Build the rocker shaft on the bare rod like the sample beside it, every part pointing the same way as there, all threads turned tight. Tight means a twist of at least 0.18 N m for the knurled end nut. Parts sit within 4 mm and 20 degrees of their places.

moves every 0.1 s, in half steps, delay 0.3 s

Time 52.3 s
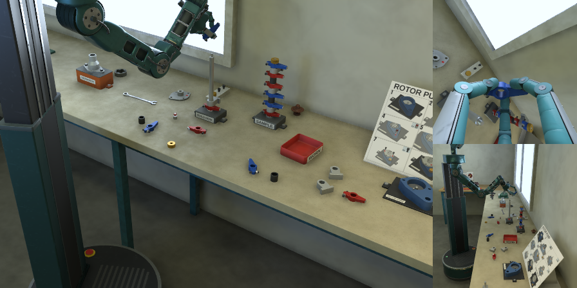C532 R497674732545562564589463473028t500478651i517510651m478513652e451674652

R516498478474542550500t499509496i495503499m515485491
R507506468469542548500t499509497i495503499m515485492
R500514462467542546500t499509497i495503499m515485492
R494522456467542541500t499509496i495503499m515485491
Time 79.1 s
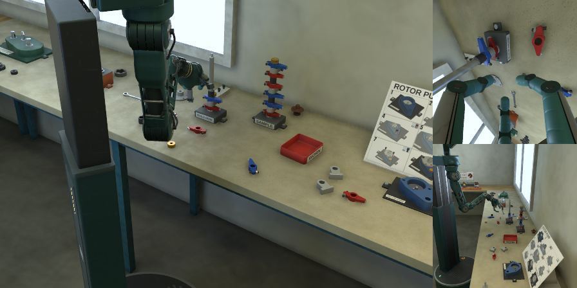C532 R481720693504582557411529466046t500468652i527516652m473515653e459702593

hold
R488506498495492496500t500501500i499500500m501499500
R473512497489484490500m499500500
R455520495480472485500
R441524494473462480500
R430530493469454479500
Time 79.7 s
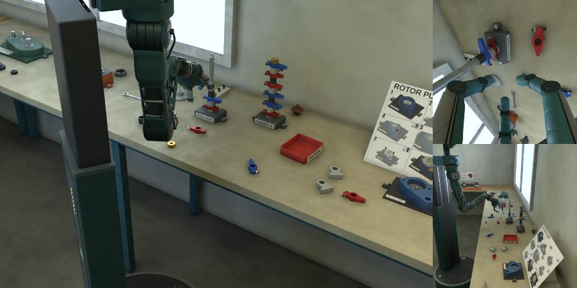C532 R480720693504583556411529464046t500468652i527516652m473515653e459702593

R424532493467450480500t500499500
R424534493465446484500
R424534493464444488500
R424534493465444490500
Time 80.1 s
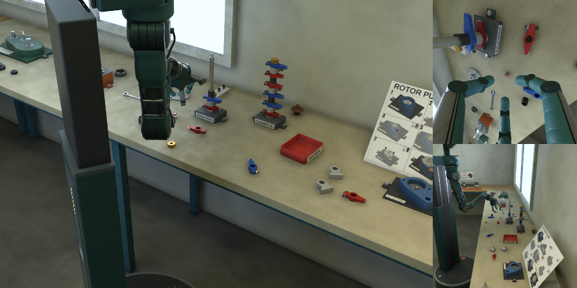C532 R469726691503591541428531437046t500469652i527515652m473516653e457701594

R424536493468446493500
R432540494472450497500
R445544494475458500500
R466546495485474501500
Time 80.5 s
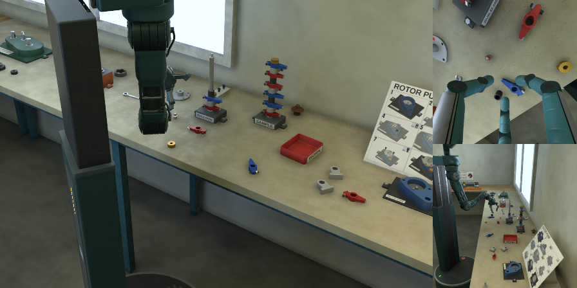C532 R452733689502598518462517409046t500468652i527515652m473516653e454699601

R486542497495488502500
R498526499
hold
hold
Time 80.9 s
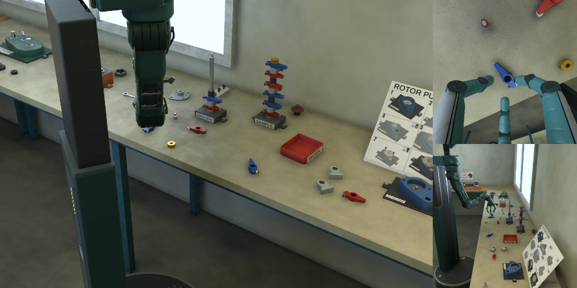C532 R441743688501600500491500400046t500468652i527515652m473516653e452697606

R500500500
R500502500500500500500
R500514500500496500500
R501524498500492500500
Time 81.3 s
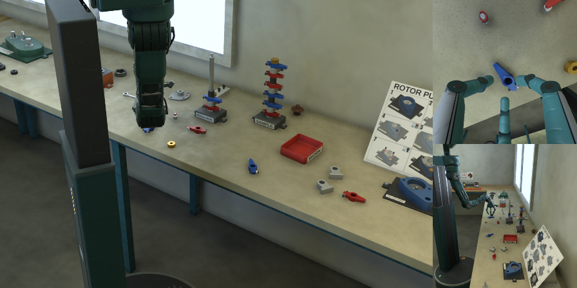C532 R440746687500600500493500400046t500468652i527515652m473516653e452697606

R501532498
R501532498500496500500t500502500i498499500m502499500
R500530500m504498499
R500524500t500506498i493496498m509495497
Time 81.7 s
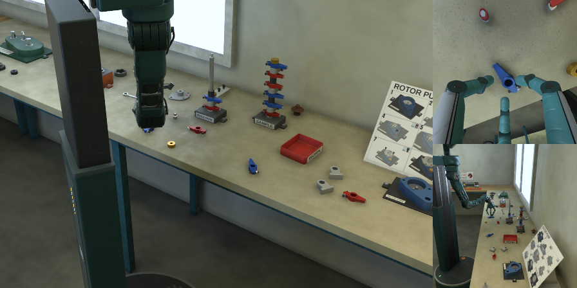C532 R440749687500600500496500400046t500468652i527515652m473516653e452698605

R500514500t500501500i499500500m502499500
Rt500504499i495497498m505497498
Rt500499501i502501501m496502501
R501500498t500500501i500500501m500500501
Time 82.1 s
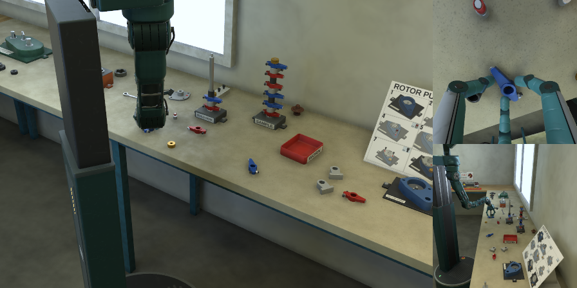C532 R440755687500600500498500400040t500471652i524514652m476514652e452698605

Rt500503501i502501501m498501501
Rm499501501
Rt500505500
Rt500505500
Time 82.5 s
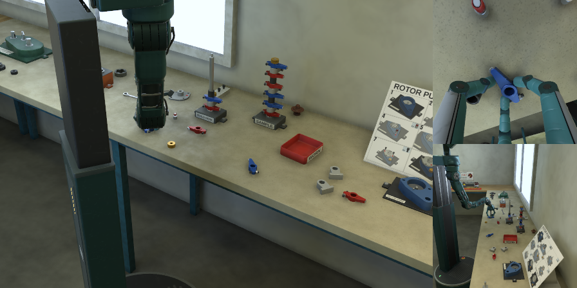C532 R440756687500600500497500400038t500472652i524514652m477514652e452698605

Rt500505500
Rt500505500
Rt500505500
Rt500505500
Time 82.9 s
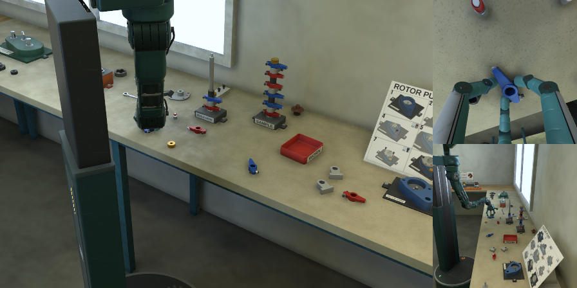C532 R440756687500600500497500400036t500477653i524514652m476514653e452698605

Rt500505500
Rt500506500
Rt500506500
Rt500502498i497498499m504498498
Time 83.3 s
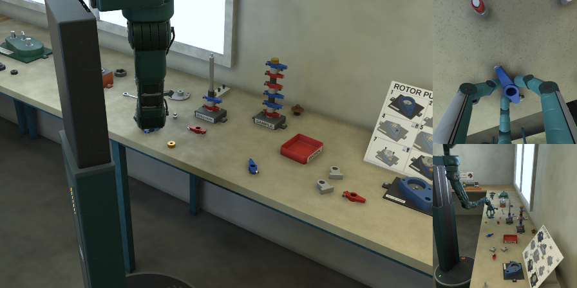C532 R440756687500600500497500400032t500483653i525514652m476514653e452698605

Rt500504497i491495497m509495497
Rt500507495i485492494m514492494
Rt500508495i486492494
Rt500507496
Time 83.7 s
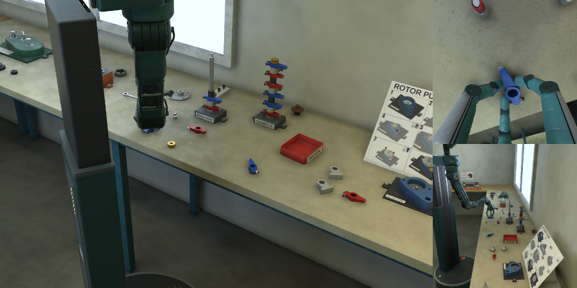C532 R440756687500600500497500400029t500489653i525514652m476514652e452698605

Rt500504498i488493495m507496497
Rt500502499i491495496m504498498
Ri490494496m505498498
Rm505498498
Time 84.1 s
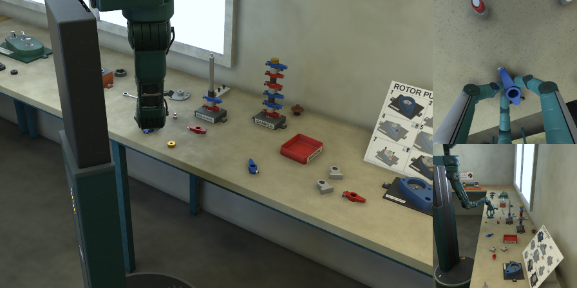C532 R440756687500600500497500400023t500491650i524514652m481511651e452698605

R500496500m505498498
R500476500
R500452500
R501428503502500501500m505498498
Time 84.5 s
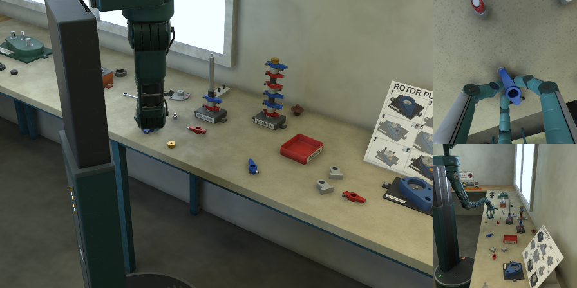C532 R440756687500600500497500400023t500490651i524514652m481511651e452698605

R504414506506504500500i489493495m506498498
R516406514520510503500t501504498i487492494m508497497
R526406522536516506500t501505498i486491494m509497497
R538404530550522509500i486491493m510496496
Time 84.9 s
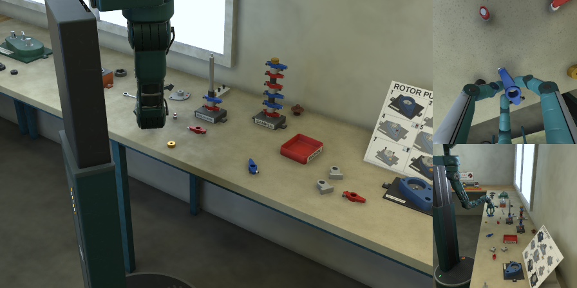C532 R440747687500600501497501400023t500490651i524514652m481511651e452698605

R545400536558526509500t501505498i486491493m510497496
R545398541554528510500t501505498i486491494m510497496
R546398543543528511500t501505498i487491494m510497496
R548398546528528510500t501505498i487491494m510497496
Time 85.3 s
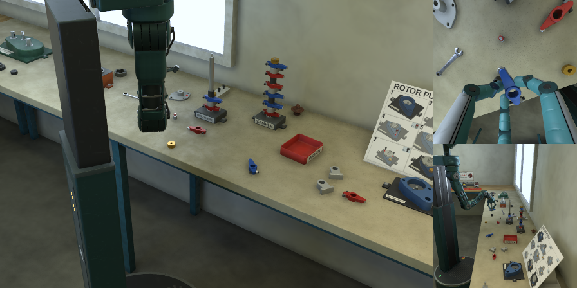C532 R445727693497597525486524404023t500490651i524514652m481511651e454699601

R553400548517532512500t501505498i487491494m510497496
R562404547508536513500t501504498i487491494m510497496
R574410544501540515500t501504497i487491494m510497496
R581416542498542518500t501504497i487491494m510498496
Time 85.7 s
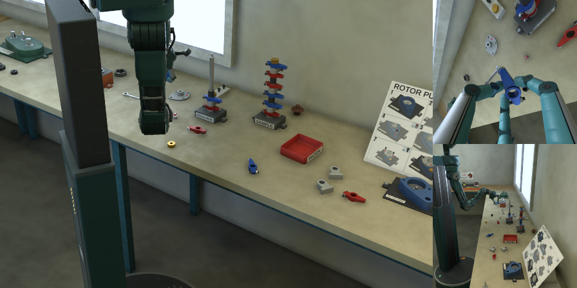C532 R455704702499584555465551421023t500491651i524514652m481511651e456699601

R585422542493544519500t501504498i486490494m510498496
R586434538482548521500t501504498i486490493m510498496
R584446533471548522500t501504498i487490493m510498496
R578470525461548522500t501504498i486490493m509498496
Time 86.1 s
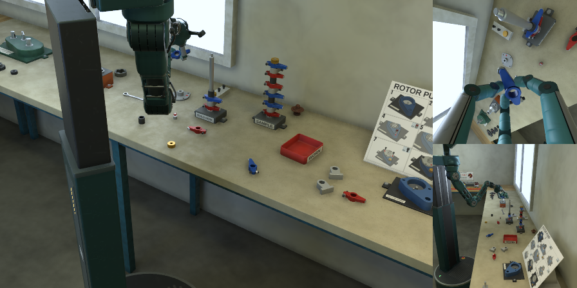C532 R470685712505582557439547436023t500490650i524514652m481511651e458691620

R571492516454546522500t501504498i487490493m509498496
R561506506457542519500t501504499i487490494m509498497
R556514502461536514500t501504499i487490494m509498497
R546516501466530512500t501504498i487490494m509498497
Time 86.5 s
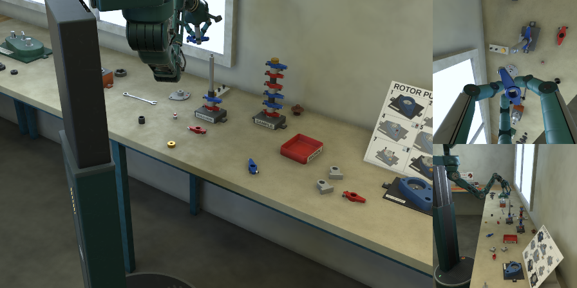C532 R488675719507593537414524455023t500490651i524514652m481511651e465670641

R535514502474526508500t501504497i486490493m510498496
R522510499484516503500t501504497i486490493m510498496
R509504499493506502500t501504498i486490493m510499496
Rt501504499i487490494m510499497
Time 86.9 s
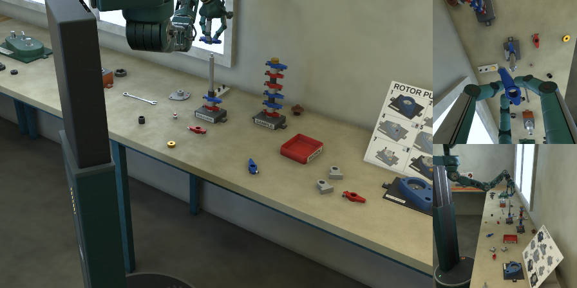C532 R500677719501600508403503477023t500490651i524514652m481511651e472649652

Rt501504499i487490494m510499497
Rt501504498i487489493m510499496
R500512494t501504498i486489493m510499496
R501528485498500499500t501504497i487489493m510499496
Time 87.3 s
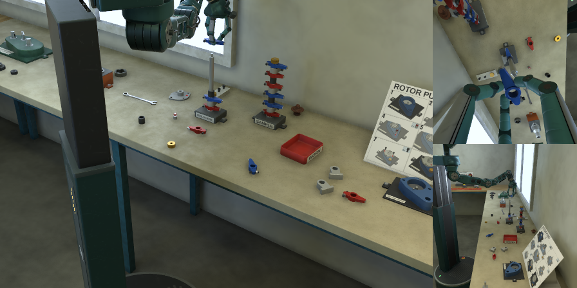C532 R503678719499600500401499484023t500490651i524514652m481511651e474641654

R500540481t501504498i487489494m510499497
R501542484t501504498i487489493m510499496
R502540488499500502500t501504498i487489493m510500496
R500536494t501504498i487489493m510500496
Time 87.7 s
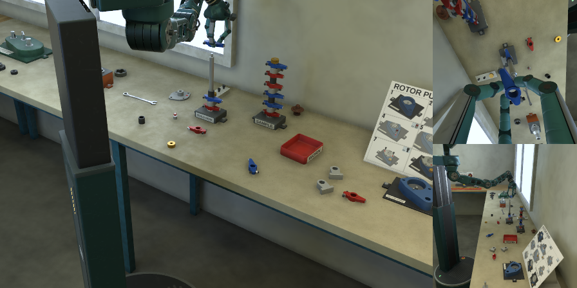C532 R503681717500600500401500484023t500490651i524514652m481511651e474645653

R501534498t501504498i487489493m510500496
R499536502t501504498i487489493m510500497
R499538504t501504498i487489493m510500497
R499538508t501504498i488489493m509499497
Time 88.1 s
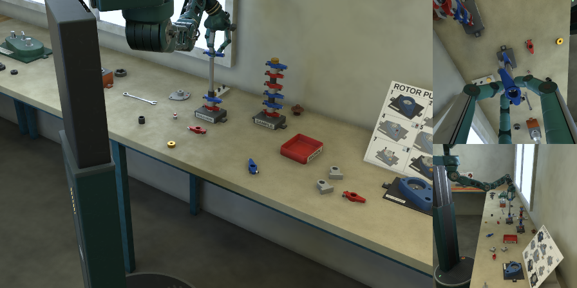C532 R503689715499600499401499484023t500490651i523514651m481511650e474651651

R499530508503500497500t500502499i494495497m504500498
R499520508511500491500t500499500i499500500m499500500
R497510508518500485500i500500501m498501500
R494500504524500479500i499499500m498501501
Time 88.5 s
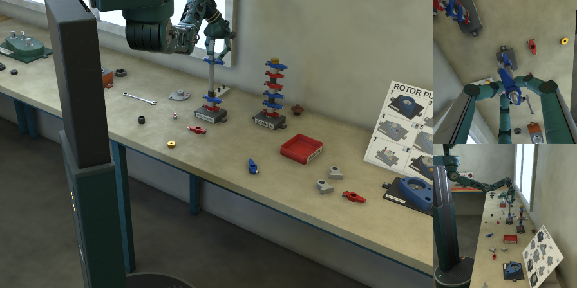C532 R503697715499600499401499484023t500490651i524514651m481511650e474653650

R492494499529500476500t500499500i498499499
R491492495530500474500t500498500i498499499m498501501
R493492496530500474500i498499499m499500500
R493494496530502474500i498499499m501500500
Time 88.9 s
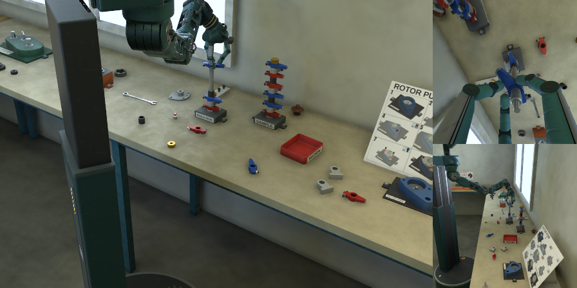C532 R503700716509599510402510485027t500489651i528516653m481511650e470663646

R493498496530502474500m502499499
R493504496527500476500i497498498m503498499
R493526496522500480500m503498500
R494552498512500489500m502499500
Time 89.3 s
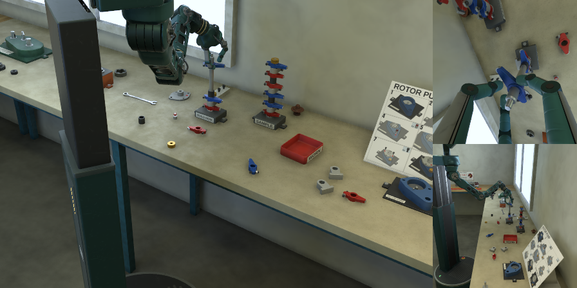C532 R502698716526592530405531489029t500487651i528516652m480512651e465677636

R497570501506500496500i497498499
R499576502
R499574502
R499564502i497498500
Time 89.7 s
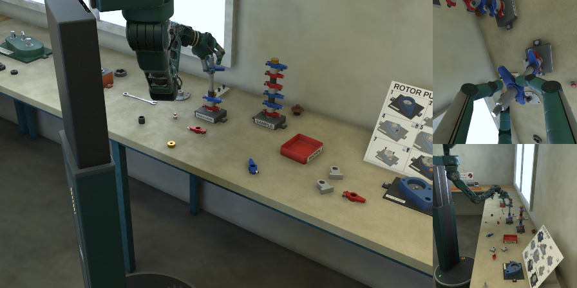C532 R502703715538582543411545495026t500487651i527515651m483510650e461685627

R499550502
R499534502
R499518502
hold
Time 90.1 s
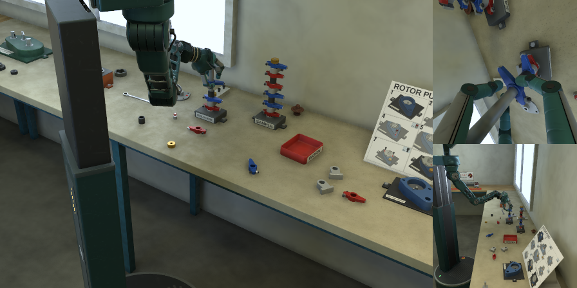C532 R502718715539581544411545495026t500487651i527515651m483510650e461688623

hold
R499500504
R499500504500508500500
R499498502500518500500
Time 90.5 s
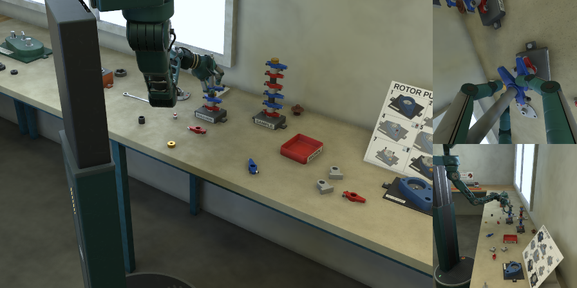C532 R502723715539581544411545495025t500487651i526515651m483510650e461688623

R499498502500522500500
R499500502500524500500
R497498501500524500500i498499500
R497498503502524501500
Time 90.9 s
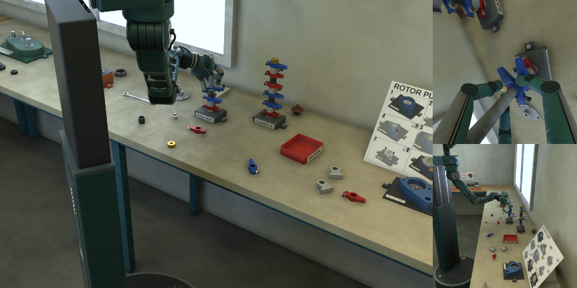C532 R502723714542581541411545502025t500487651i526515651m483510650e460687625

R499498504501524503500
R499498504499524502500
R497498503500524500500
R497500503500522500500
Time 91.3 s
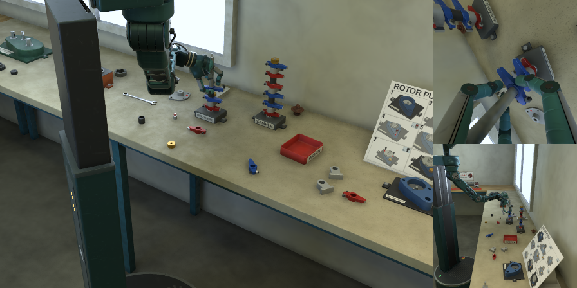C532 R502723714549581534413545517025t500487651i526515652m483510650e459682631

R499498502500514500500
hold
hold
R499496497t500499500i498499499m499500500
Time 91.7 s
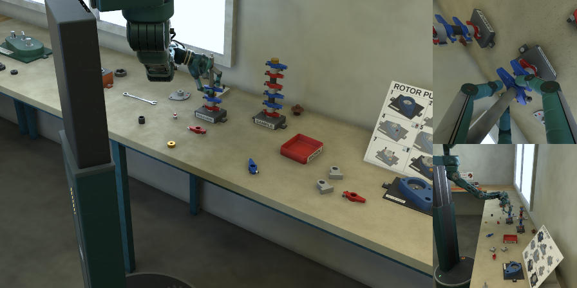C532 R502723714553581525416545530026t500487651i526515652m483510650e457673639

R498494493t500487501i504503500m493504501
Rt500483501i507504500m491505502
Rt500485501i508504501
R501500498i504502500m495503501
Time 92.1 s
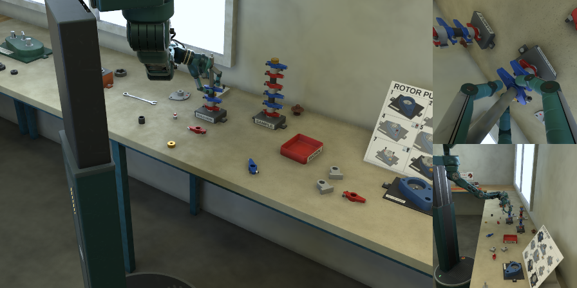C532 R502723713553581525416545531026t500486651i526515652m483510650e457673640

Ri500500501
Ri498499500
Ri496498500
R494494494i496498500
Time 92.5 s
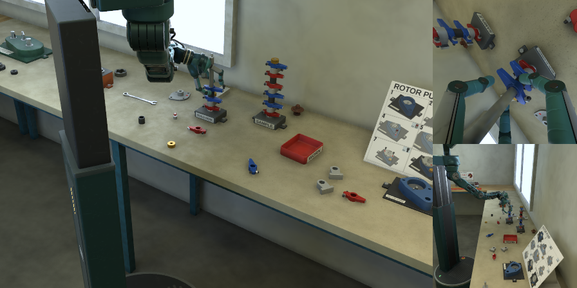C532 R502722713553581525417545531050t500469652i533519652m474515652e457674639

R481482487i496498500
R462474474
R445466464i498499500
R445464450505500504500
R466464438511498512500
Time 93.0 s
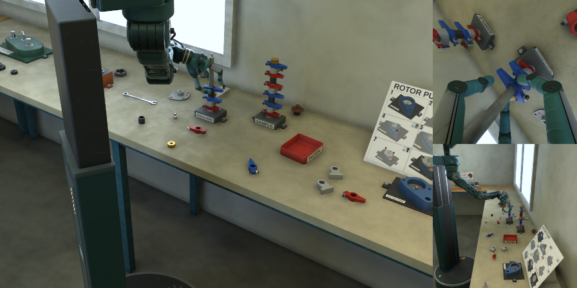C532 R500721712553581525416545531047t500469652i529517652m473516652e456676637

R511472430519496524500
R562482430527494533500
R594488429531494534500
R605490428528496529500
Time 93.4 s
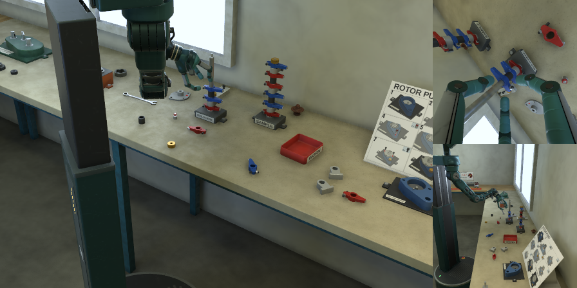C532 R490714702550582529415541533046t500469652i527516652m473516652e453686626

R603488428519500517500
R600488431508504503500
R597484432500510494500
R599480433495512490500
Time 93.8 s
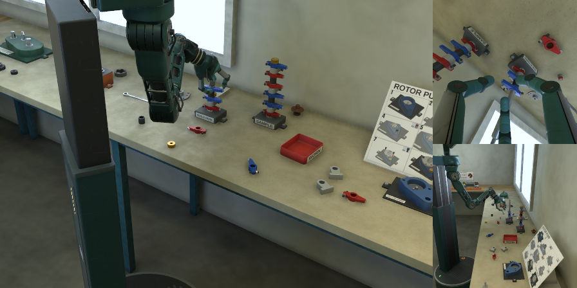C532 R506711687529583547407513534046t500469652i527516652m473516652e464696609

R599476433493512489500
R600472431491512489500
R598470430491512489500
R597470432491512490500
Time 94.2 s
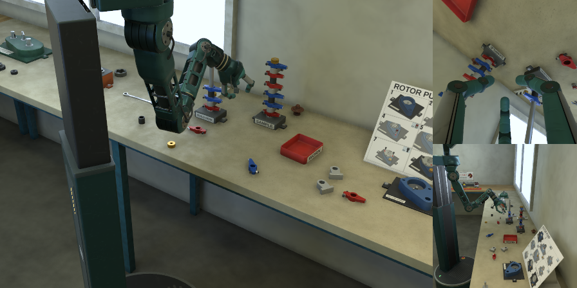C532 R527707672532582547409513539046t500469652i527516652m473516652e471698601

R597472434492512493500
R599470435492512493500
R597470432492512493500
R597468432492512493500
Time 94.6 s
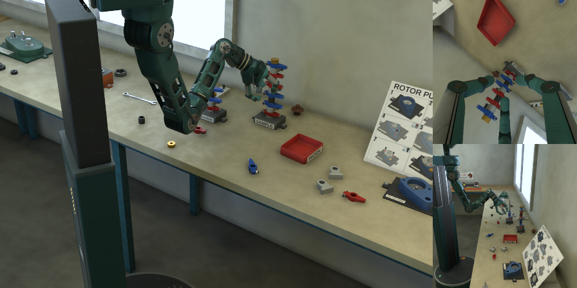C532 R548701658541582539414522545046t500469652i527516652m473516652e478697600

R597462434492510493500
R594458435492510493500
R592454434491510495500
R594454437493510496500
